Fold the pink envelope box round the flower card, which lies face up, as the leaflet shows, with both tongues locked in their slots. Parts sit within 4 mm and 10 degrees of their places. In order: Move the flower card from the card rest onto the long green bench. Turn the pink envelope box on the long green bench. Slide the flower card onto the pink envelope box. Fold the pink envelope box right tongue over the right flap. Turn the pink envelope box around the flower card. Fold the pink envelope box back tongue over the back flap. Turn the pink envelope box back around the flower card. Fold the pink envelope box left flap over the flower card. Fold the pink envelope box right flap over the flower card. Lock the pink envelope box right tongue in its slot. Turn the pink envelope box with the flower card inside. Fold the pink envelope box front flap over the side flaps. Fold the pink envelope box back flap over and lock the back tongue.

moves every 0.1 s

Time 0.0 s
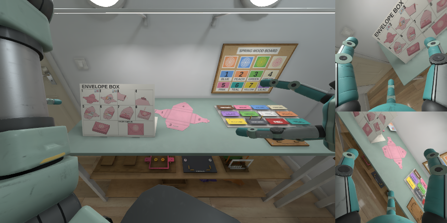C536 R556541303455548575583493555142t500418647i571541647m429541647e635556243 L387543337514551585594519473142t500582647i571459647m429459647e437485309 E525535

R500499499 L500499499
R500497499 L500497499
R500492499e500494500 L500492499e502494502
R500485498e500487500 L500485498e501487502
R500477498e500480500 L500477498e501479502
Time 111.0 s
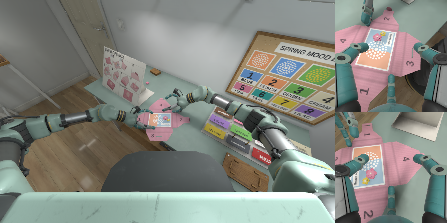C552 R501640370422561513544540580104t500440647i552530647m448530647e591592307 L473640338578561514546460420105t500560647i552470646m448470647e376580287 E500552

R508499497 L505500502
R512499496 L507500504
R515499495 L508500507
R519499493m496502499 L509500511
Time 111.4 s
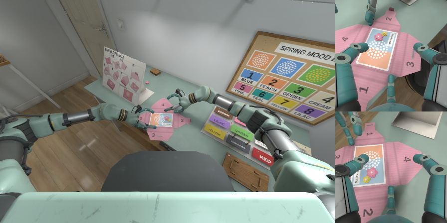C552 R505640369422561513544540580104t500440647i552530647m448529647e594592306 L475640340578561514545460420105t500560647i552470646m448470647e378580289 E500552

R521499490 L510500514
R523500485 L510500519
R524499480 L509500523m496497499
R523499475e526496484 L508500528
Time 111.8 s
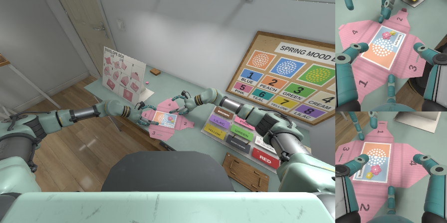C552 R512640366422561514544540580104t500440647i552530647m448530646e602592301 L477640345578561514545460420105t500560647i552470646m448471647e382581293 E500552

R519499472 L508500532
R512500469 L507500533m497495500
R505500467 L508500534
R499500466 L510500534
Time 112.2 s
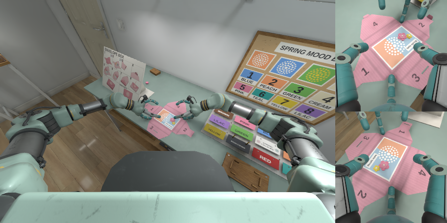C552 R519640354422561514545539580105t500440647i552530647m448532646e611590294 L480640359578561514545460420105t500560647i552470646m447471646e389583299 E500552

R493500465 L512500533m497495500
R488500467 L514500531m497495500
R483500468m497499501 L515500529
R481500473 L515501524
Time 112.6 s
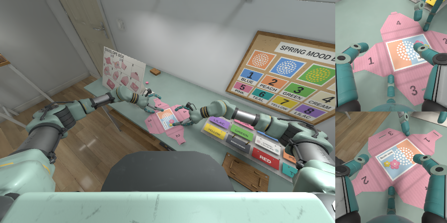C552 R515640342422561514545539580105t500440647i552530647m448531646e615590290 L484640371578561514545460420105t500560647i552470646m448469647e399584306 E500552

R480500477m496499501 L514501520m497496500
R482500483m496499500 L512500514
R485500487 L510500510
R489500491 L507500506
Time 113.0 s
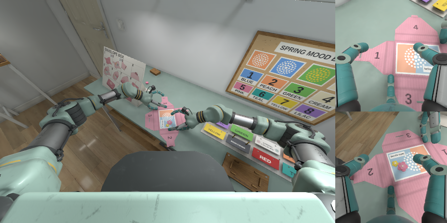C552 R509640336422561513544539580104t500440647i552530647m448529647e614592290 L489640377578561514545460420105t500560647i552470646m448469647e407585311 E500552

R492500493 L504500504
R496499494 L501500503
R500497495m496501499 L498498503
R503493495 L496494504m496497499
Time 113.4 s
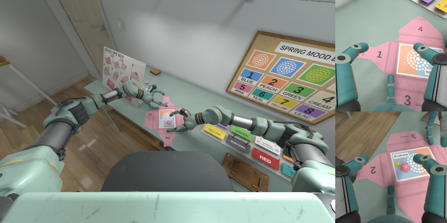C552 R508640334422561513544540580104t500440647i552530647m447529647e614592290 L490639379578561514545460420105t500560647i552470646m448469647e409585311 E500552

R504488494m497502499 L494489504
R504483494m500501500 L495483503m498499499
R506480497m502500500 L499480501499499499500m502502500e499487505
R519485509500500498500m503500501 L517485493494496498500m503503501
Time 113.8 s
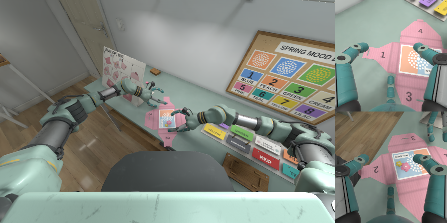C552 R510635332421560513544540580106t500440647i552530647m445530646e616590288 L488635380579560514545460421108t500560647i552470646m445467646e407582312 E500552

R535494522499500496500m502500500 L535494484488491498500
R546499530499500496500 L549499478485489497500
R549500532499500496500m501500500 L551500477484487496500m501501500
R549500532500500496500 L551500476483487496500
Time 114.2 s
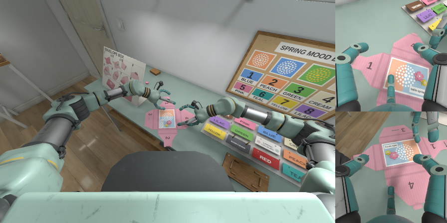C552 R525634342424564513546538580105t500440647i552530647m447530647e621584287 L503634374579560514553446435105t500560647i552470646m447469647e411580314 E500552

R548500532500500495500 L550500476483487496500
R548500532499500495500 L550500476483487496500
R545499530499500495500 L547500478484488496500
R531499520 L532499484489492497500
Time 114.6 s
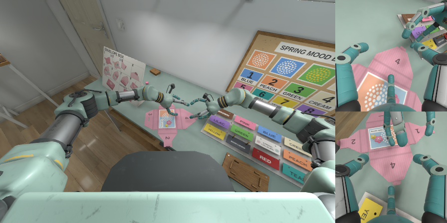C552 R543635354428569512548537580105t500440647i552530647m448530647e622580288 L522635365579559514559431458105t500560647i552470646m448470647e420579318 E500552

L514498492495496499500
hold
hold
hold
